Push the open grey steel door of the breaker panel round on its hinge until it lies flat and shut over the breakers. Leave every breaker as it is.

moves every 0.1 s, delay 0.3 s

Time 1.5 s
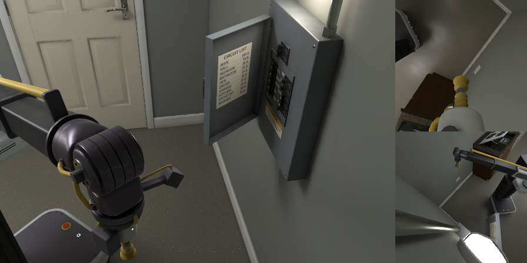C539 R477624326500600500582500443040e461584343

hold
R500500503
R500500508500500499500
R500500517499500498500
R500499526499500498500
R501499538498500496500
R501499547497500495500
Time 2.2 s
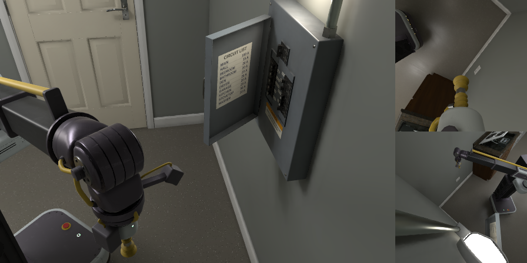C539 R477624328501600500582499443040e461584345

R500499554497500493500
R500498557497500492500
R501499558496500491500
R501499558496500491500
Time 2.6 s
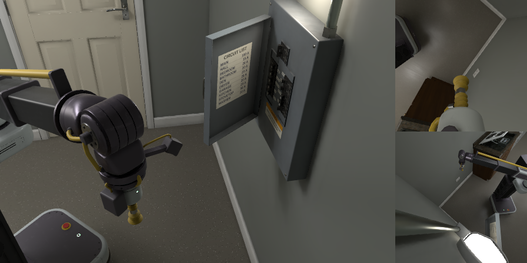C539 R478624345507600496582492443040e458585360

R501498558496500491500
R500498558496500490500
R501499558495500489500
R501499558495500489500
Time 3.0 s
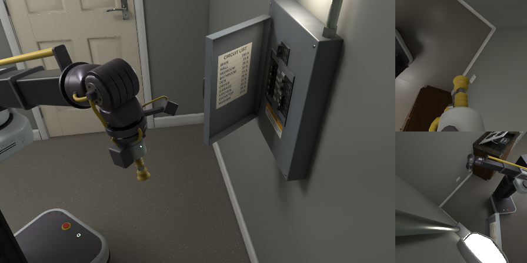C539 R478623369519598491580479444040e452586385

R501498558495500489500
R501498558495500488500
R502499558495500488500
R502499557495500488500
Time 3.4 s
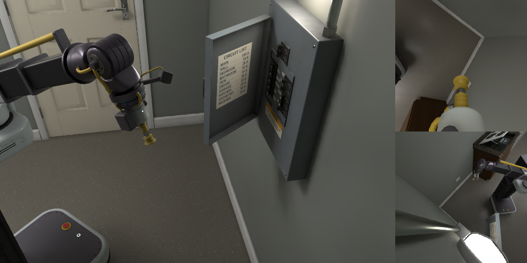C539 R479623394534593484575463446040e445588411

R503499556495499488500
R503499557495499487500
R504499558495500487500
R504499557495500488500
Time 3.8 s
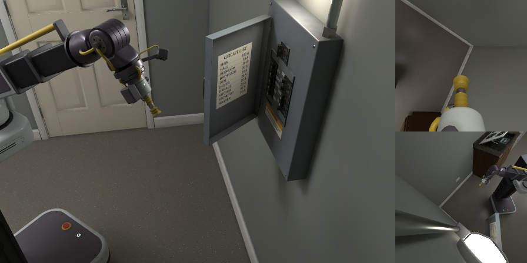C539 R480622418549584477568446450040e437592437

R506500557494500488500
R506500558494500488500
R507500557495500488500
R508500556495500489500
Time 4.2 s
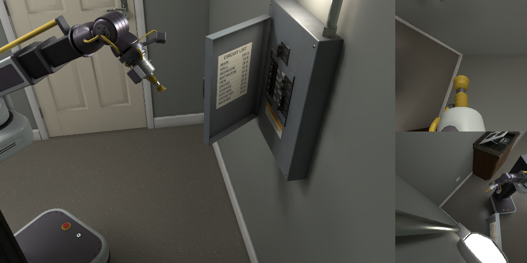C539 R482622442563572470557431455040e431598461

R510501556495499489500
R512501557495499489500
R514502556496500490500
R517502555496500490500
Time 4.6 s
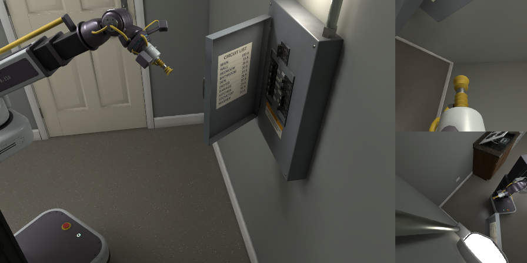C539 R485622466574557465544419461040e428604484

R522504553496500491500
R525505550496499491500
R532507545497499492500
R537509538497500493500
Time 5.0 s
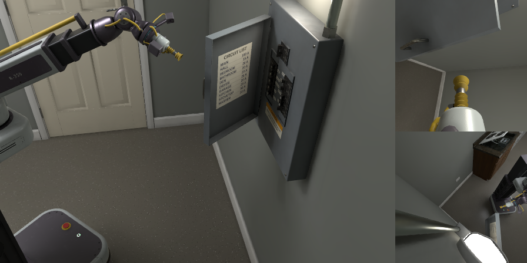C539 R492623490582543461531411467040e429611505

R538509527498500494500
R535509514498500496500
R527507505499499497500
R518505501499499498500
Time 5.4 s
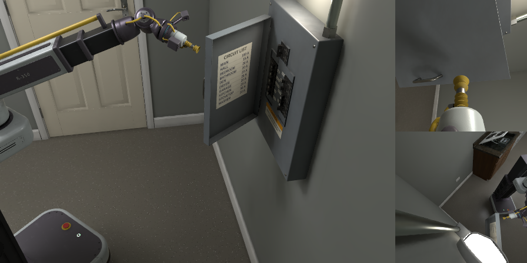C539 R506626508586532459521407471040e439618522

R508503500
R503501500
hold
hold
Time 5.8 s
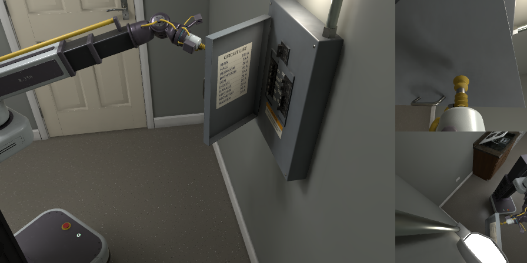C539 R516629510587528459518405473040e450622525

hold
R501500497
R503500494500499500500
R506500489501497499500
R509500485501496499500
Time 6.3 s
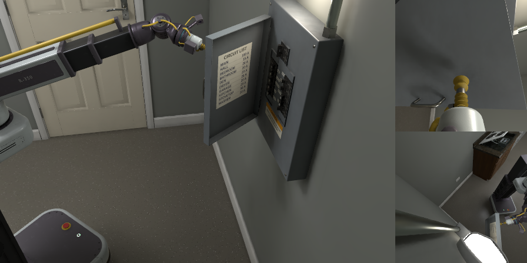C539 R517629510587528460518405473040e451622525

R512499482501495499500
R515499481501495499500
R519500478502494499500
R524500476502492499500
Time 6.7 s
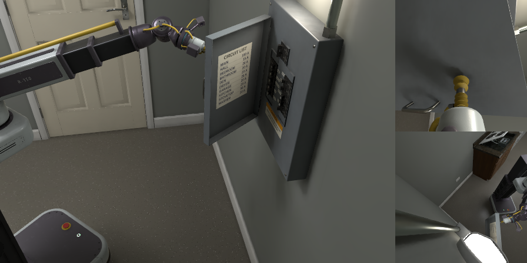C539 R520629505589527464518405473040e452622520

R528500475502491499500
R530500475502491499500
R532500478502491499500
R534500481502491499500
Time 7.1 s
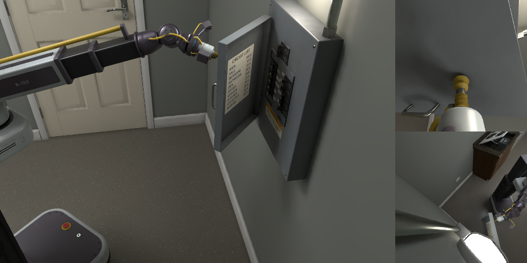C539 R528629495593527474519406473040e458622509

R535500485502492499500
R534500488502492499500
R531500491502493499500
R528500493502493499500
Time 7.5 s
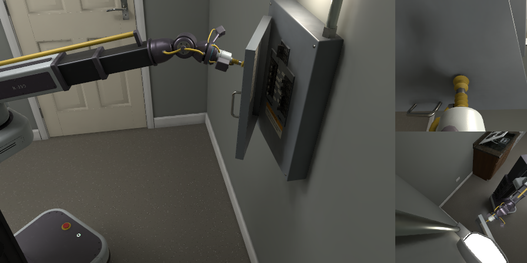C539 R542629486596526487521406472040e470622496

R524500496502494499500
R522500498501495500500
R519500499501496500500
R516500499501496500500
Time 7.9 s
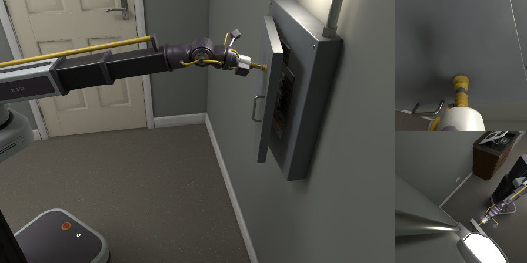C539 R555629483597525498523407472040e483622487

R513500500501496500500
R512500500501497500500
R510500501501498500500
R507500501500498500500
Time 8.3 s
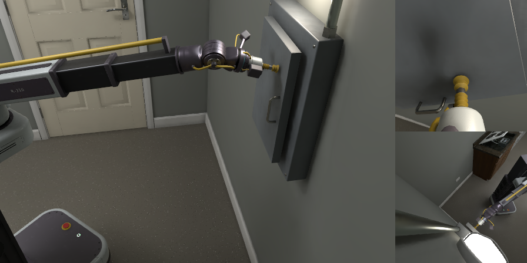C539 R563629482597524504525407472040e491622483

R504499501
hold
hold
R501500500
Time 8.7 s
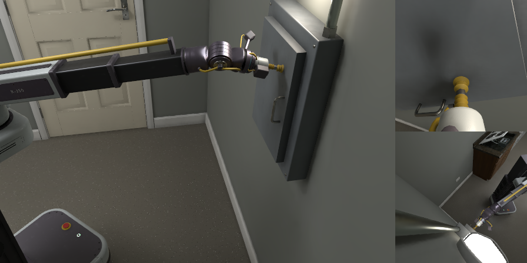C539 R566629482597524507525407472040e495622482

R500500500
R496500500
R489499499
R478497497
R467495495
R456494494
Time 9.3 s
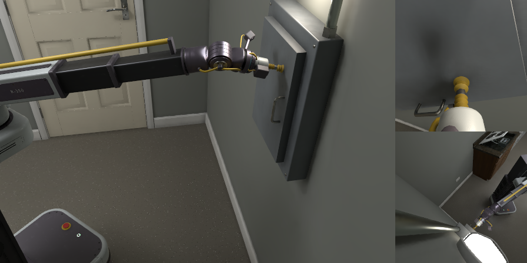C539 R566629482597524507525407472040e495622481

R452494493
R454494493
R461495495
R473497497
